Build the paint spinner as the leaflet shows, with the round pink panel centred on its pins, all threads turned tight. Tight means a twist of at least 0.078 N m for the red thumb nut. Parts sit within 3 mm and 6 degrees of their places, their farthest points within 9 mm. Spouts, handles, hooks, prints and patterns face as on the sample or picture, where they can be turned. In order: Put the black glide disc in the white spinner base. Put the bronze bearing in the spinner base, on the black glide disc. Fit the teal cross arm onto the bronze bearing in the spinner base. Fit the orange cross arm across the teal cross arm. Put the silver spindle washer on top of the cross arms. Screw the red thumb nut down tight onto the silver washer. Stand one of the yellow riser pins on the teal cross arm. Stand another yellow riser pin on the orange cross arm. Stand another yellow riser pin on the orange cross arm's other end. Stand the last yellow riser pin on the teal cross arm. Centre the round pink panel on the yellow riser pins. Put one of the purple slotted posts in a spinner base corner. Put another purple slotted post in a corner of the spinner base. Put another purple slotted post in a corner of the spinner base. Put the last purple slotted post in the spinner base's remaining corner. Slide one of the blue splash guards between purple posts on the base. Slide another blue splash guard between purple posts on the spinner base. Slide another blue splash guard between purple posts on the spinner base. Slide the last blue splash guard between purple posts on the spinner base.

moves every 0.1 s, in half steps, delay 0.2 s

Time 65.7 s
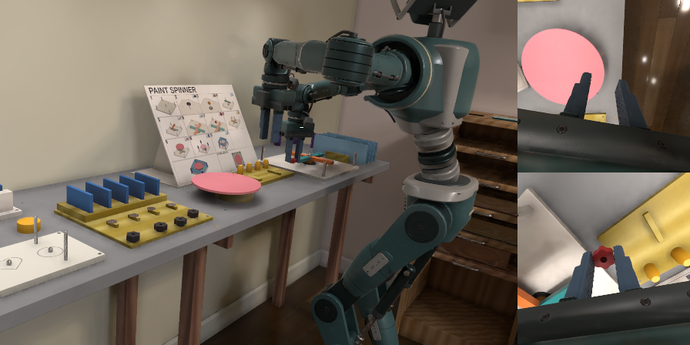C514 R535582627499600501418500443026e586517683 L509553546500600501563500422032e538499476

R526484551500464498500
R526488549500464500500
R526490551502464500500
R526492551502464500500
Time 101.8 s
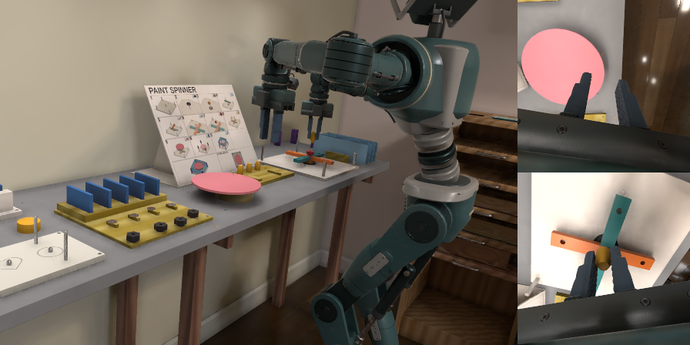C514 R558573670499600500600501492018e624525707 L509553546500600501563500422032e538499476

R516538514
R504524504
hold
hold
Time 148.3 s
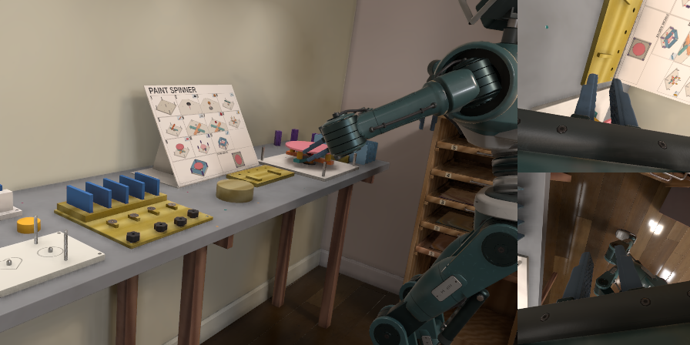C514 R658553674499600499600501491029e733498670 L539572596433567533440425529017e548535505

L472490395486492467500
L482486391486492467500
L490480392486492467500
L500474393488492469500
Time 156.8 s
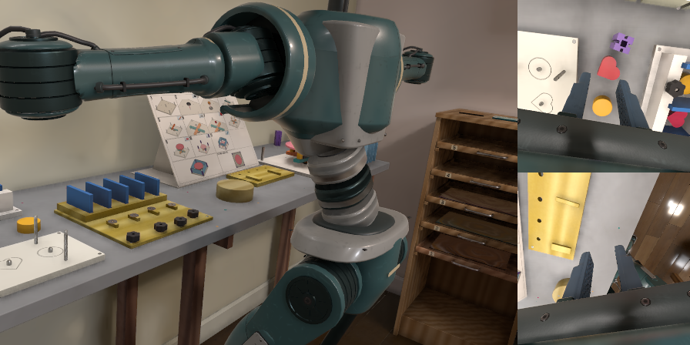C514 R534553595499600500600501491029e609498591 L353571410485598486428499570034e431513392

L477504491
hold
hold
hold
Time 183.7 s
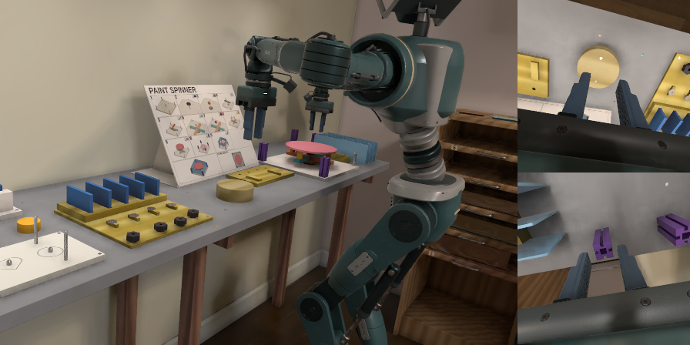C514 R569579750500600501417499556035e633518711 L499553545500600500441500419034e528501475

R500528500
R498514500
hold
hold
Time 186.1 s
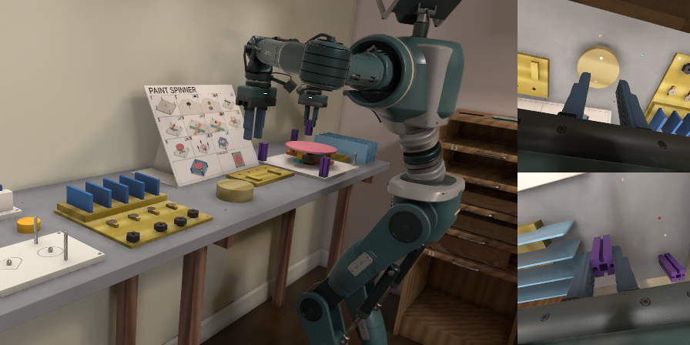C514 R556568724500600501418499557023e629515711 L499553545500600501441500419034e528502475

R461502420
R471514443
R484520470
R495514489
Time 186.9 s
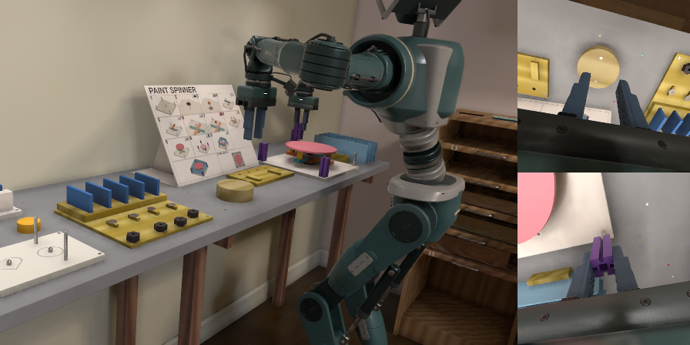C514 R546570703499600501418499557023e621518709 L499553545500600500441500419034e528502475

R500512502502500500500
R500514500
R500516498
R500526500
R500538500
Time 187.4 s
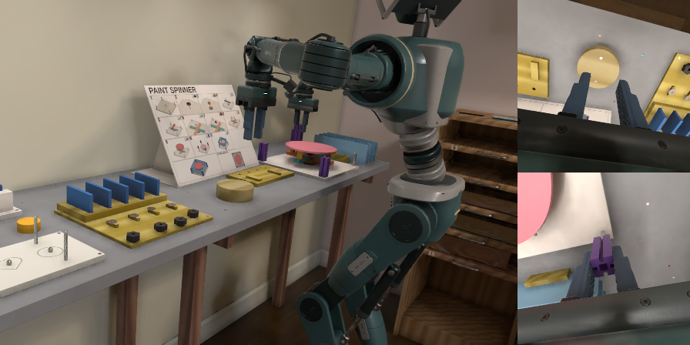C514 R546572703499600501418499557023e621519709 L499553545500600500441500419034e528501475

R500546500
R500550500
R500544500
R500536500
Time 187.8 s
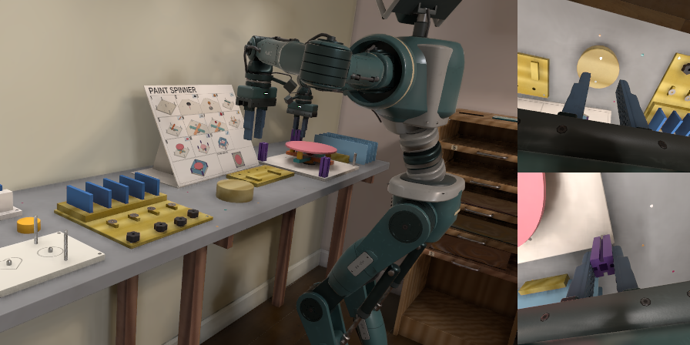C514 R546579703500600502418499557023e621522708 L499553545500600501441500419034e528501475

R500532500
R500528500
R500530500
hold
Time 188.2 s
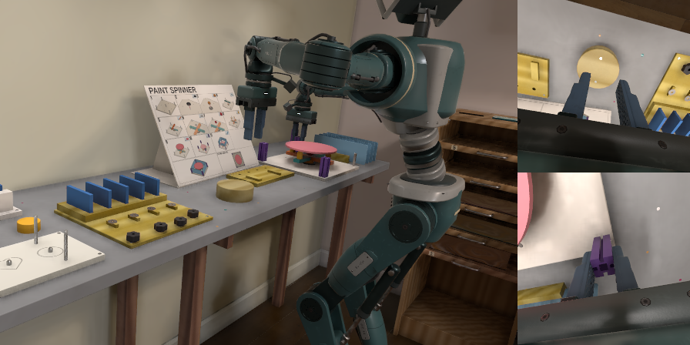C514 R546583703499600501418499557023e620523708 L499553545500600501441500419034e528501475

hold
R500516500500500500511
R500504500
R498490502
R500486500
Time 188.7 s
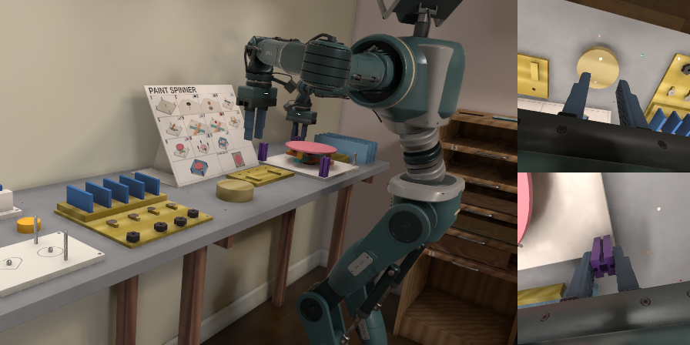C514 R546585703500600501418500557033e620524708 L499553545500600500441500419034e528502475

R500478500
R498464502500502500500
R493456513496512502500
R487458526493524505500
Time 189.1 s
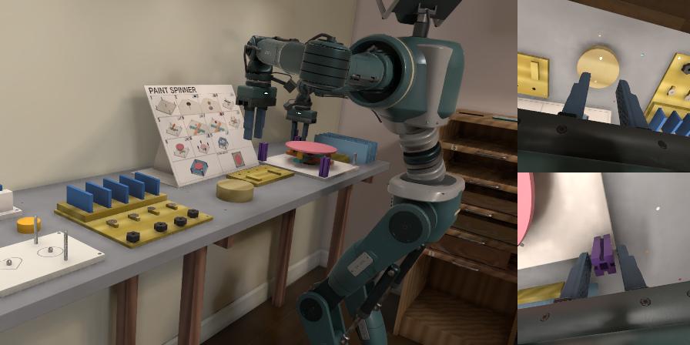C514 R546580703499600501418499557034e621522709 L498553545500600500441500419034e528502475

R486472540493530507500
R487488546493534509500
R489496548493534509500
R492498549493534509500
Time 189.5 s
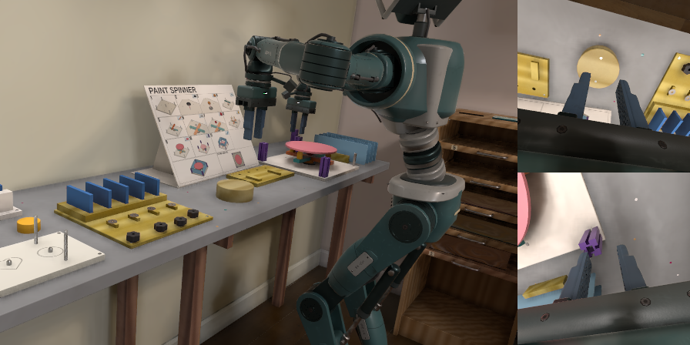C514 R543573710495600497430498571034e621520709 L499553545500600500441500419034e528502475

R494498549493534511500
R497500549493534511500
R498500551495534511500
R498500551497534510500
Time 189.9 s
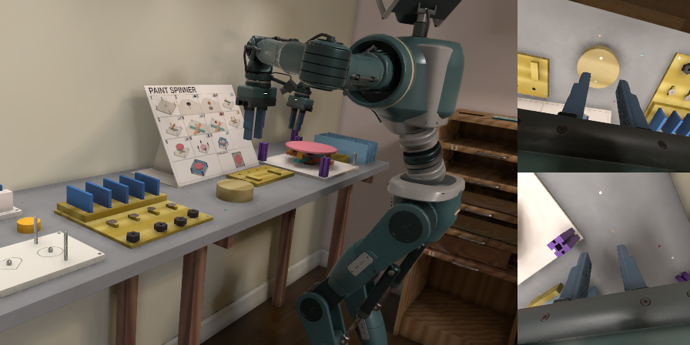C514 R541572721486599494451498587034e623520709 L499553545500600500441500419034e528502475

R500500550497536510500
R504502550497536510500
R504502550497534512500
R504500552499534512500e514494502
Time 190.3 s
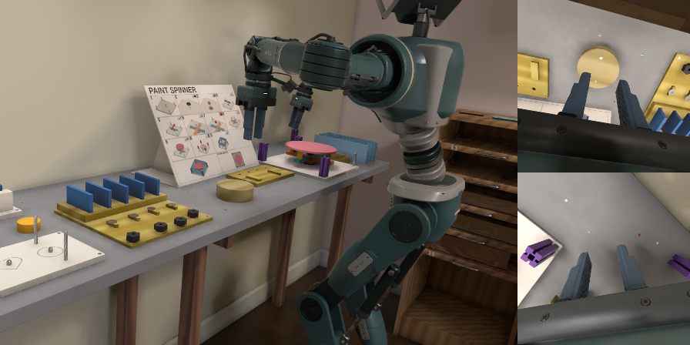C514 R541572732477597496476498597034e625521710 L499553545500600500441500419034e528502475

R504500552499534512500
R506500552501534512500
R506502552501534512500
R508500553501534512500
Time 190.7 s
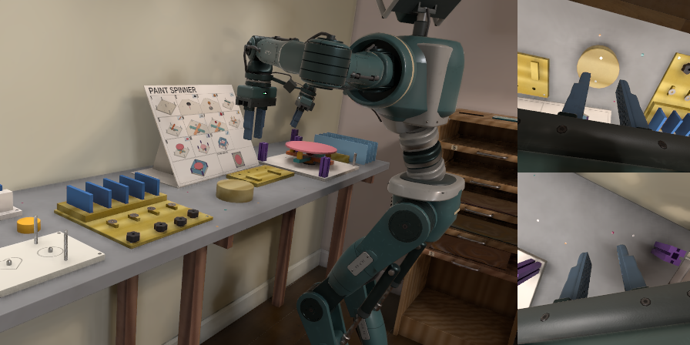C514 R542572743467595502502499600034e628520710 L499553545500600500441500419034e528501475

R510502553503534512500
R510502551503534512500
R508500551503534512500
R510500551505532509500
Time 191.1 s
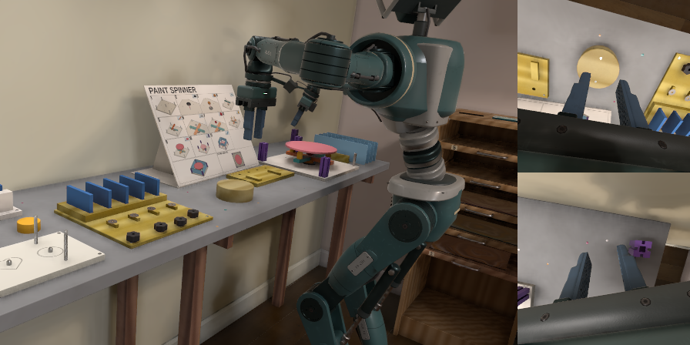C514 R544572755461591513528498596034e631521710 L499553545500600500441500419034e528501475

R509500539505526507500
R507500527503518506500
R504500514
hold
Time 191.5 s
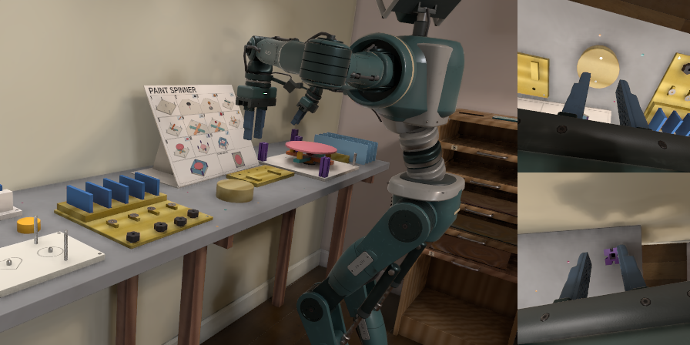C514 R546572764458588524548499588034e632521710 L499553545500600500441500419034e528501475

R500500500500500500500
hold
R500504500
R500516500
R500532498
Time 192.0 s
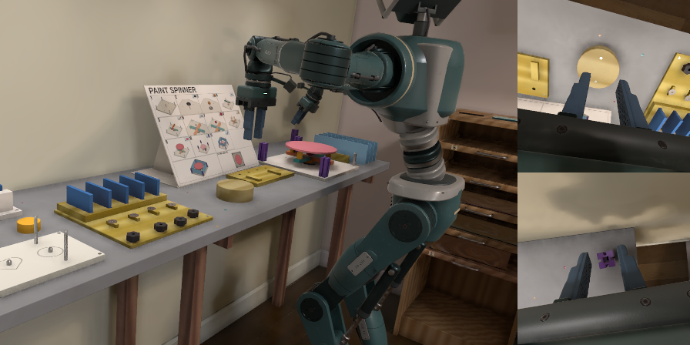C514 R546572766458587525550499587034e632521710 L499553545500600500441500419034e528501475

R500544498
R500548500
R500542500
R500528500
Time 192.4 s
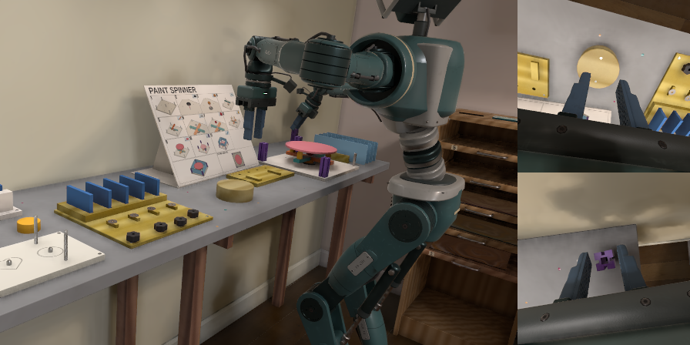C514 R546581765458587525550499587034e631524709 L499553545500600500441500419034e528501475

R500514500
hold
hold
R500498500500500500478
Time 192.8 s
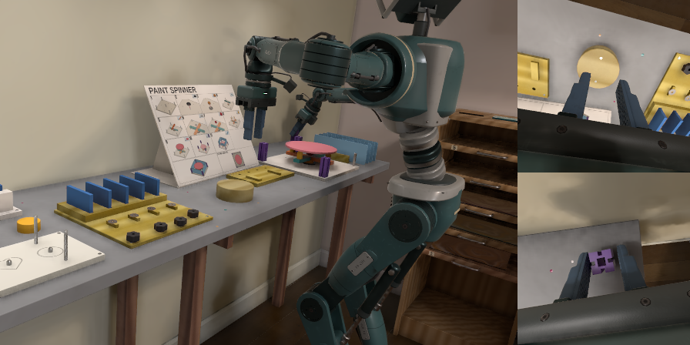C514 R546585766458587525549499587034e630526708 L499553545500600500441500419034e528501475

hold
hold
R500500500
hold
hold
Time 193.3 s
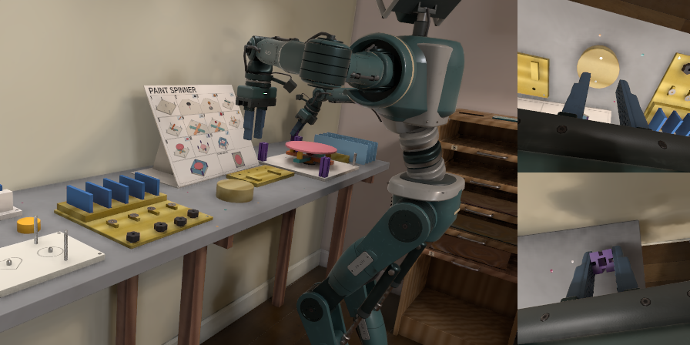C514 R546585766458587525549499587023e630526708 L499553545500600500441500419034e528501475

R500480498500498500500
R497458490500492500500
R492438469500482500500
R492430447500472500500
R496438428500466500500
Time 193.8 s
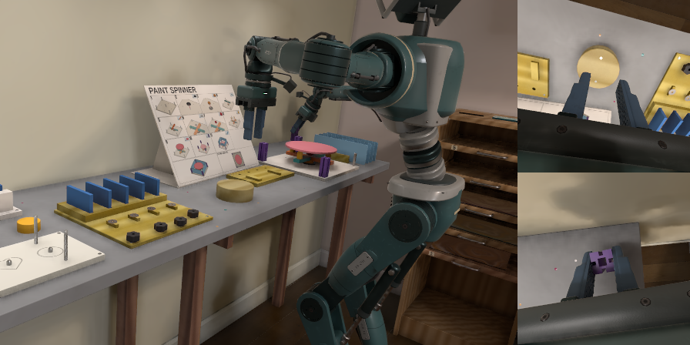C514 R546579764457587523546499589023e632523709 L499553545500600500441500419034e528501475

R503454419500462500500
R511468416500462500500
R517478416498462500500
R522484415498462498500
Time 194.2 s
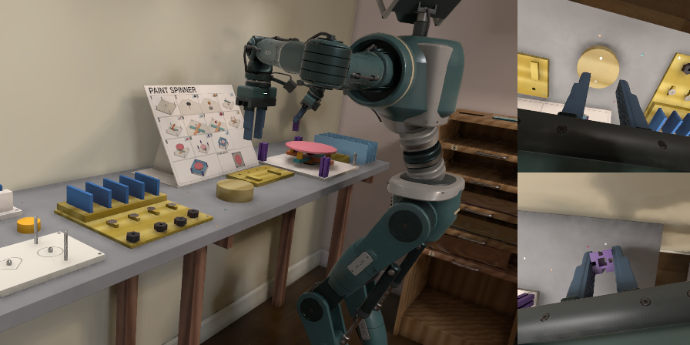C514 R546567748453587512522498598023e641519710 L499553545500600500441500419034e528501475

R526486414498462498500
R529488418498464500500
R531490420500464500500
R535492420500462500500
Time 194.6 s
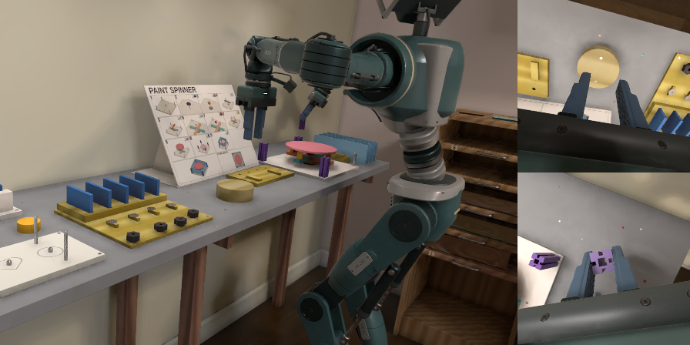C514 R551563729452588498494499600023e650517709 L499553545500600500441500419034e528501475

R539492421498462500500
R542494423498462500500
R542494425500462498500
R542496425500464498500
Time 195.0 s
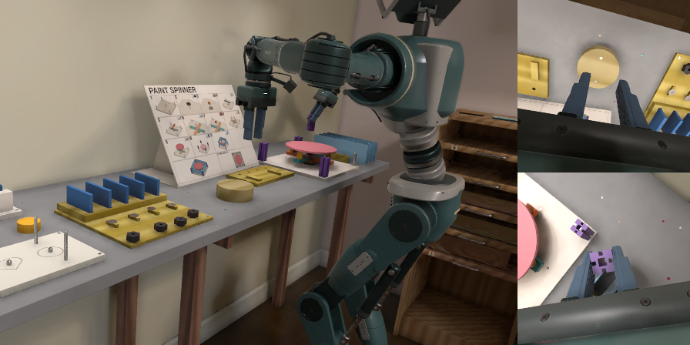C514 R559561712454588485467499594023e659514707 L499553545500600500441500419034e528501475

R544496425498464500500
R546496426498462500500
R546496426500462500500
R546498428500464500500
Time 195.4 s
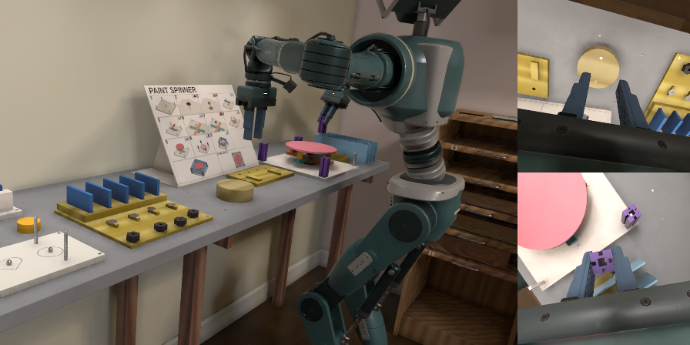C514 R568560695460588472442499581023e666511705 L499553545500600500441500419034e528501475

R547498432498466498500
R538498447498472498500
R526498463500480500500
R514500480500490500500
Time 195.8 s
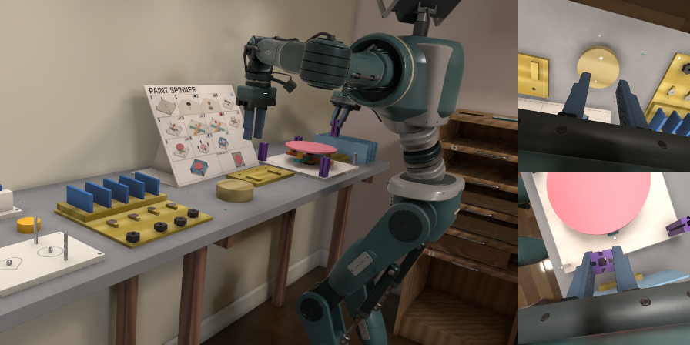C514 R578560680469588463423500563023e670509703 L499553545500600500441500419034e528501475

hold
hold
hold
hold
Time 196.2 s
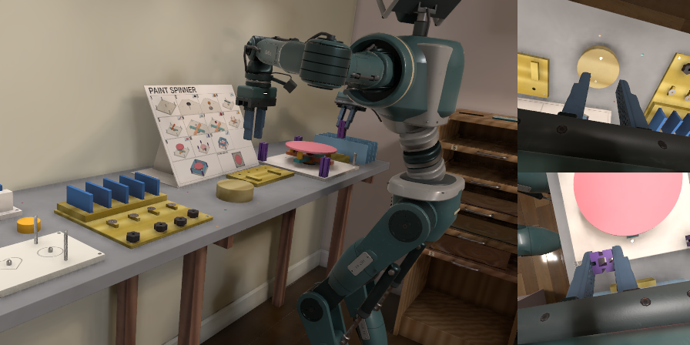C514 R581560676472588461419500558023e671508703 L499553545500600500441500419034e528501475

B499500500
B490500501
B476500502
B464500503
B461501503
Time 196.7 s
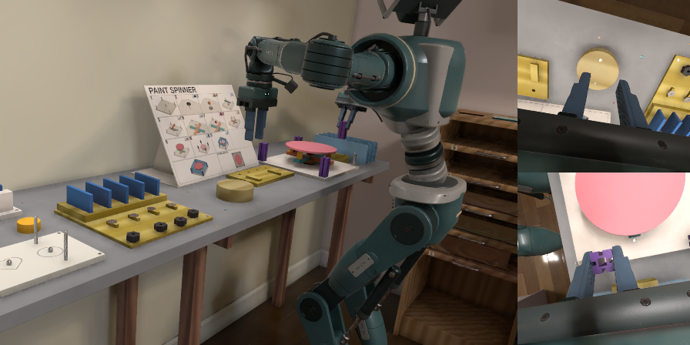C514 R584560674472588460418500558023e674508700 L502553543500600500441500419034e532501472

B470501502
B487500501
hold
hold
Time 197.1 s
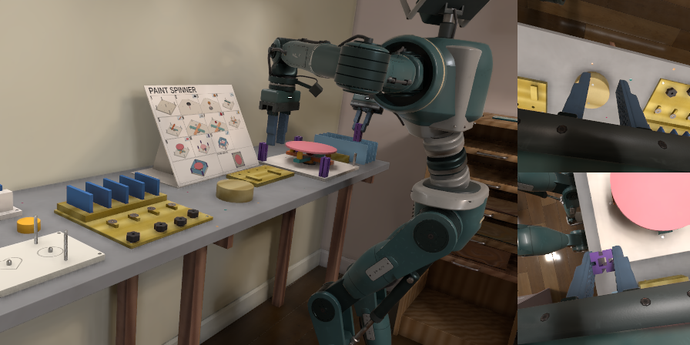C514 R594559665472588461418499557023e684508693 L513553534500600501442500419034e543501464

hold
hold
hold
hold
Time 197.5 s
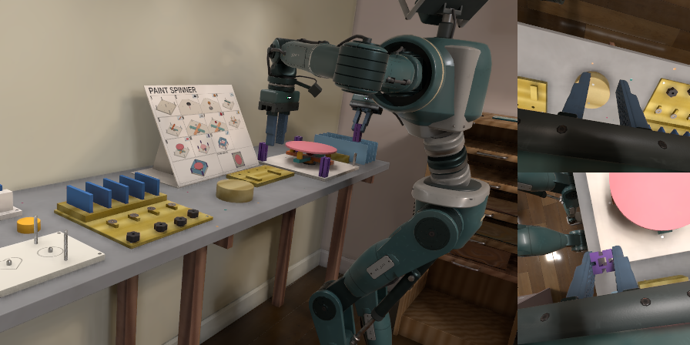C514 R593559666472588461418500557023e683508694 L512553534500600501442500419034e542501465

R504518500
R506538501
R504546502500502500500
R502542502
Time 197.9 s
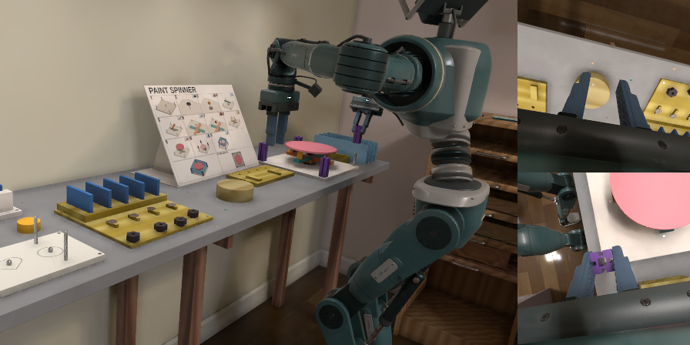C514 R594564666472588461418500557023e684508693 L512553534500600500442500419034e542501465

R502526500
hold
R500500500
hold
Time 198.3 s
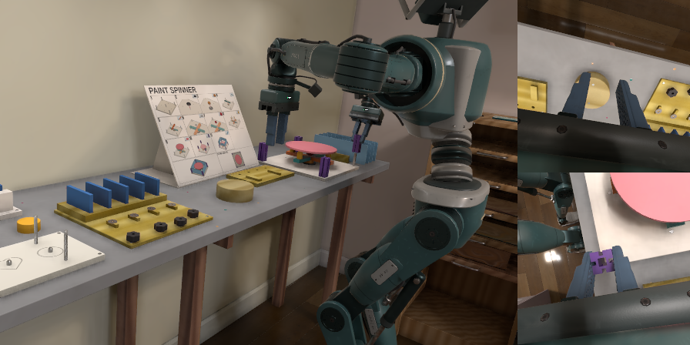C514 R594570666472588461419500558023e684509693 L512553534500600500442500419034e542501465

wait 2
R498504500
R498510500
R500514500
R500516500
R500526500
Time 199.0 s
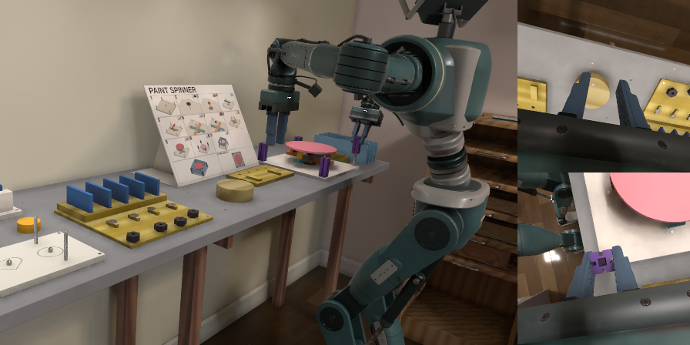C514 R594571666472588461419500558023e683510694 L512553534500600500442500419034e542501465

R500538500
R500546500
R500546500
R500540500
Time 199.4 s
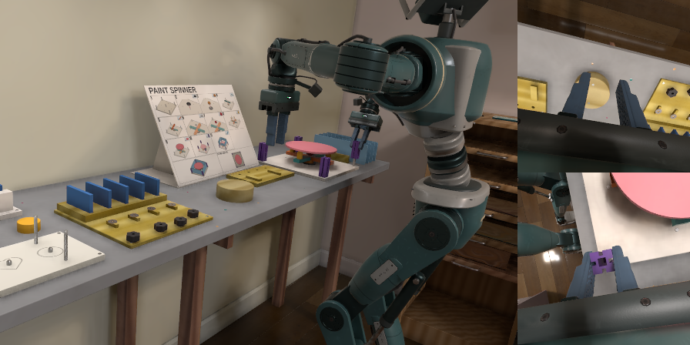C514 R594577666472588461419500558023e682512694 L512553534500600501442500419034e542501465

R500534500
R500528500
R500526500
R500528500
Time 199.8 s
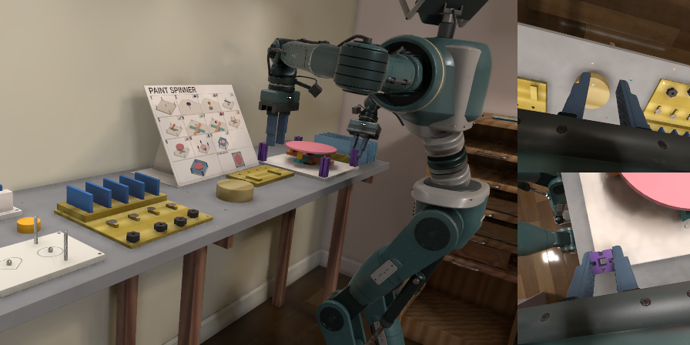C514 R594583666472588461418500558023e682514694 L512553534500600501442500419034e542501465

hold
hold
R500514500500500500511
R500504500
R498492498
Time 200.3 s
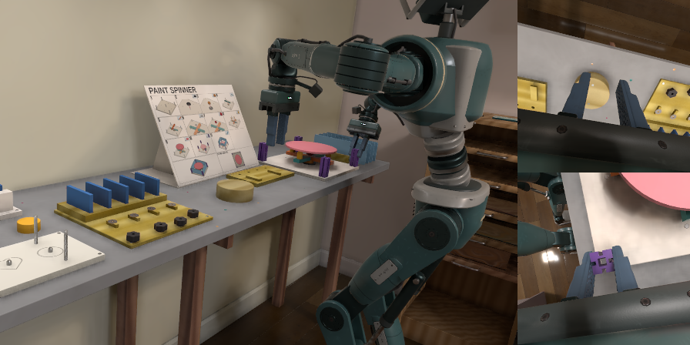C514 R594583666472588461418500558024e682514694 L513553534500600501442500419034e542501465

R502488498
R500478500
R498466502502502500500
R499458506504512498500
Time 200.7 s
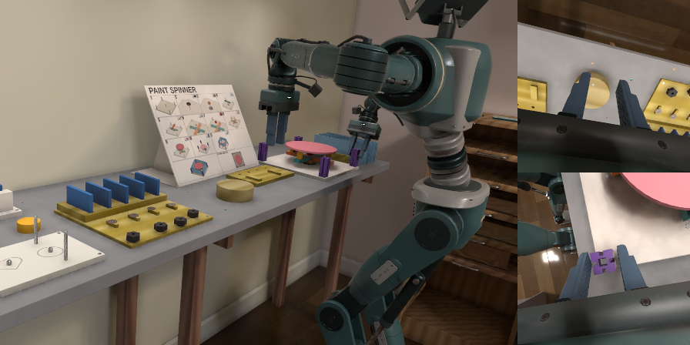C514 R594582666472587461418500558034e682513694 L512553534500600501442500419034e542501465

R499458508506522495500
R500466514505528493500
R498478518507532493500
R498486520507534493500
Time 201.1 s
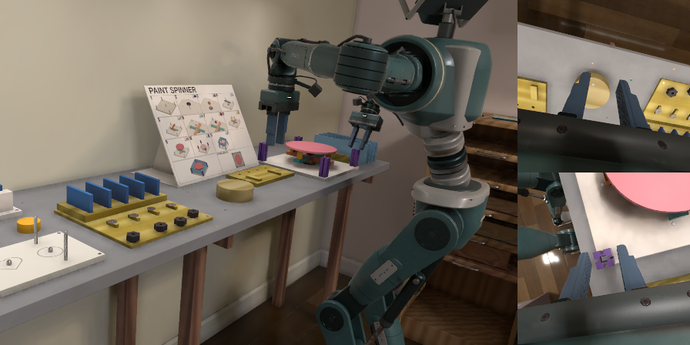C514 R594573667470589467425499567034e684509693 L512553534500600500442500419034e542501465

R501488522507534491500
R501492522505534491500
R499494522505534491500
R501494522505534489500
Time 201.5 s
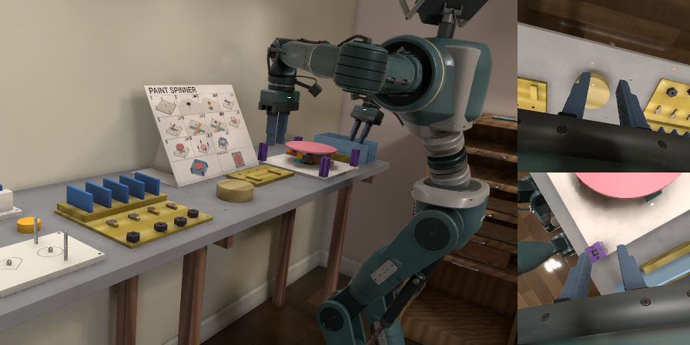C514 R594570673468593481447500585034e685508693 L512553534500600500442500419034e542501465

R501496522505534489500
R501498522503534490500
R501498522503534490500
R502496520503532490500
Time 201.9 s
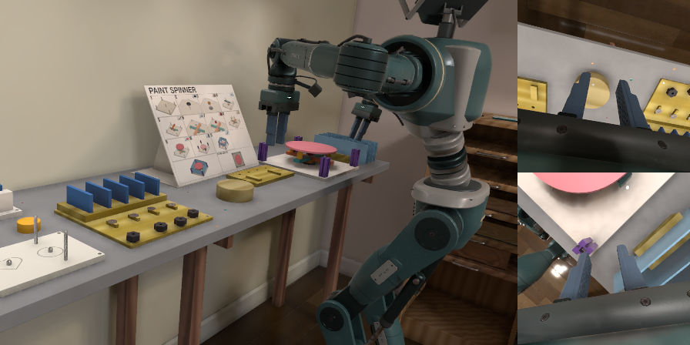C514 R594569677472595490468500595034e683510694 L512553534500600500442500419034e542501465

R502498520503532490500
R500498520501534490500
R500498520501534490500
R502500520499534490500
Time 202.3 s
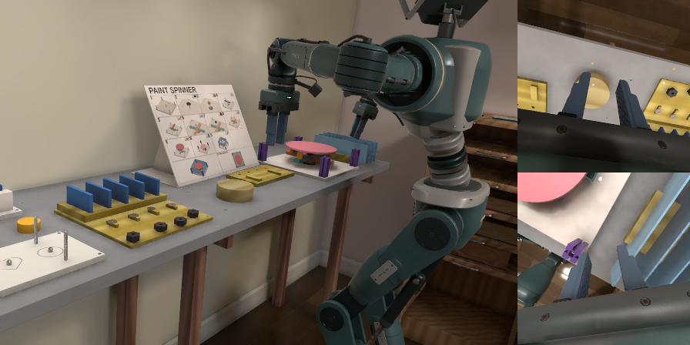C514 R594568681478598498493500600034e680512695 L512553534500600500442500419034e542501465

R504500520499534488500
R502500520499534488500
R502500520499534490500e483504506
R502500518497532490500e485502506
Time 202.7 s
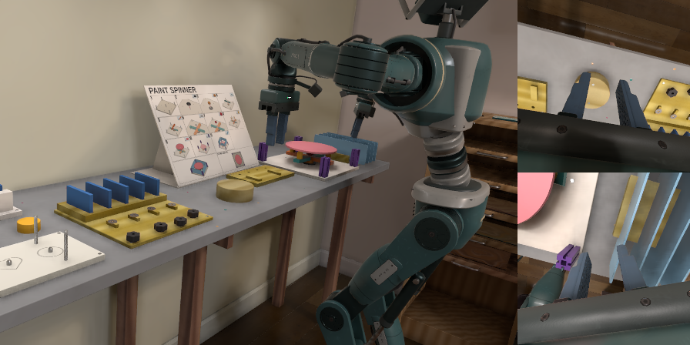C514 R595568686486599502519501598034e676514696 L512553534500600500442500419034e542501465

R504500518497532490500e482506504
R502502518495534491500e482508504
R502502516495532491500e482506504
R501502512497524492500e486504504
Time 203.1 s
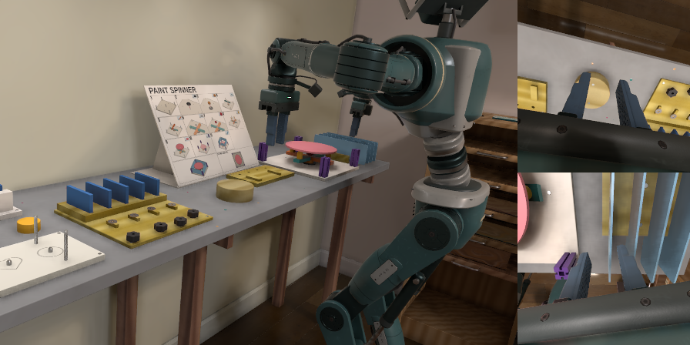C514 R595568690494600502543500590034e673515697 L512553534500600500442500419034e542501465

R501502508498516496500
R500500504498508498500
hold
hold
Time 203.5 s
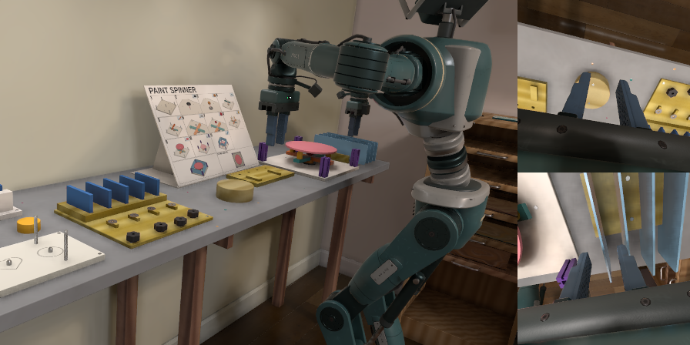C514 R595569692499600500557501582034e671516698 L512553534500600500442500419034e542501465

hold
R487506510500500500480
R472512517
R461518525
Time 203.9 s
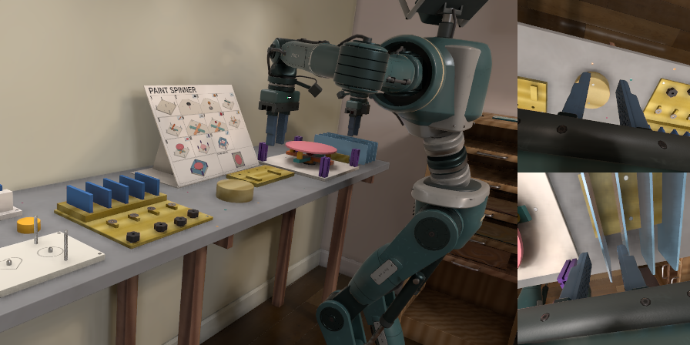C514 R594569693499600500558501582033e670516698 L512553534500600501442500419034e542501465

R459522527
R472532517
R485542510
R494540505
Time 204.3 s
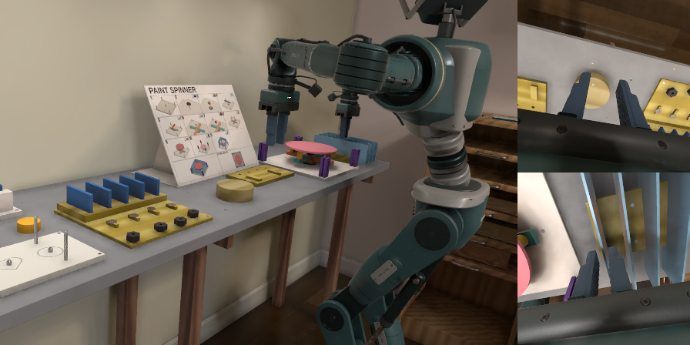C514 R587574698500600500558500582014e662521699 L512553534500600500442500419034e542501465

R498528500
R500514498
R502504500
hold
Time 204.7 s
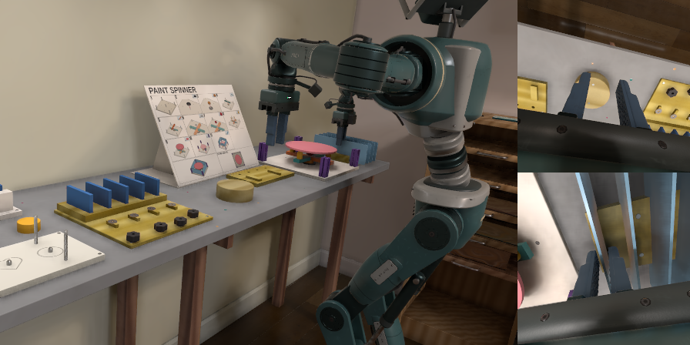C514 R586580699500600500558500582014e661523699 L512553534500600500442500419034e542501465

hold
R500500500500500500486
hold
hold
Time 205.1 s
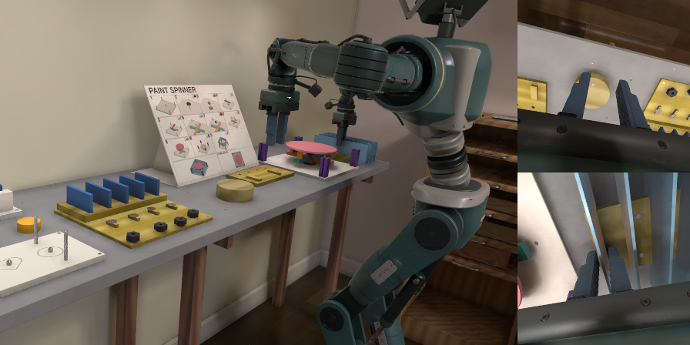C514 R586580699500600500558500582011e661523699 L512553534500600500442500419034e542501465

hold
hold
hold
R498482500
R498460500
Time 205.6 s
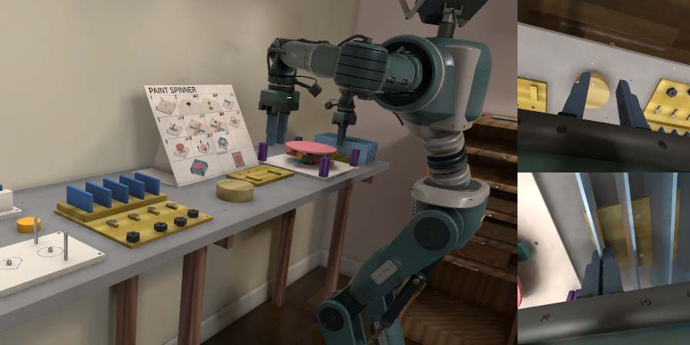C514 R586580699500600500558500582002e661523699 L512553534500600500442500419034e542501465

R498434498
R493418491
R472426467
R451450441
